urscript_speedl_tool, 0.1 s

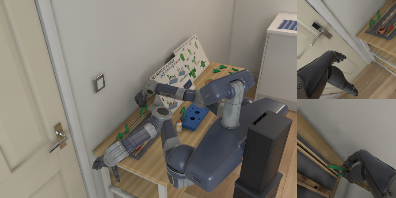R -89 1025 1489, 18 94 29, -85 1 52, 1, tips 15 37 124, 23 53 125, 7 53 125, -10 42 56, -22 42 51. L -224 940 852, 0 100 0, 69 0 -73, 96, tips 15 12 123, 21 -106 124, 4 -106 125, -13 -107 122, -28 -104 102. Base. Camera 1891, -3 55 84, 100 5 0

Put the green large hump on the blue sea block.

speedl(in_tool([-0.060, -0.053, -0.078, 0.00, 0.00, 0.00]), a=5) # right
rq_move(255) # right
set_thumb([0.000, 0.000, 0.000]) # right
set_index([0.000, 0.000, 0.000]) # right
set_middle([0.000, 0.000, 0.000]) # right
set_ring([0.000, 0.000, 0.000]) # right
set_little([0.000, 0.000, 0.000]) # right
speedl(in_tool([0.000, 0.000, 0.000, 0.00, 0.00, 0.00]), a=5) # left
rq_move(0) # left
set_thumb([0.000, 0.000, 0.000]) # left
set_index([0.000, 0.000, 0.000]) # left
set_middle([0.000, 0.000, 0.000]) # left
set_ring([0.000, 0.000, 0.000]) # left
set_little([0.000, 0.000, 0.000]) # left
set_base([0.000, 0.000, 0.00])
